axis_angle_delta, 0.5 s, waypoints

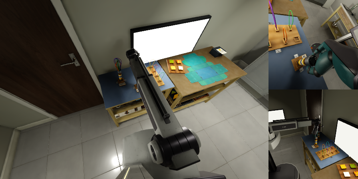R 637 75 176, 12 15 -98, -65 -74 -19, 19, tips 14 19 122, 16 73 123, 7 32 71, -8 29 64, -17 31 56. Base. Camera 24 166 892, 55 -4 -84, -8 -100 0

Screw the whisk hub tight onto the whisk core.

position: 0.2 -0.2 0.0; rotation: 0.00 -0.01 1.00 62.1; gripper: 2.6; thumb: 0.1 -0.2 0.0; index: 0.0 0.6 0.0; middle: -0.1 0.4 1.4; ring: -0.1 0.1 1.0; little: 0.0 0.0 1.1
base: 0.0 0.0 0.0
